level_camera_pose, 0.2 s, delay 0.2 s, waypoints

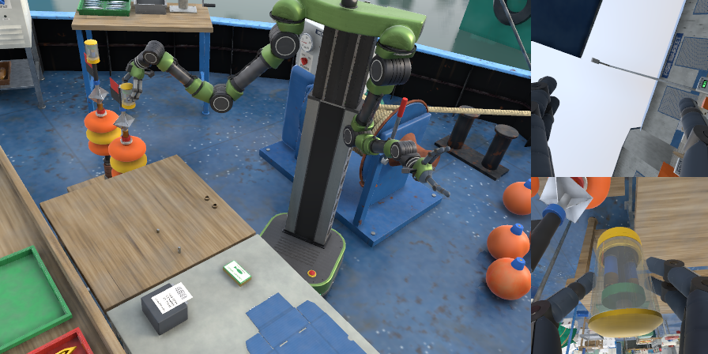R -499 1026 1769, -33 90 -28, 65 0 -76, 49, tips 0 -32 144, 12 35 146, -12 34 146. L 686 879 1194, 25 -59 -77, 18 81 -56, 126, tips 0 75 145, 12 -74 147, -12 -74 147. Base. Camera 2178, 6 63 78, 100 -10 0
R375757692467590472565500424049t500500500i500500500m500500500 L672720548525441423518581444126t500500500i500500500m500500500 B500500500

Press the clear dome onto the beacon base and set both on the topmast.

R364738707478590462588501452035t500529490i500475494m500475494 L672720548524442422517582445126
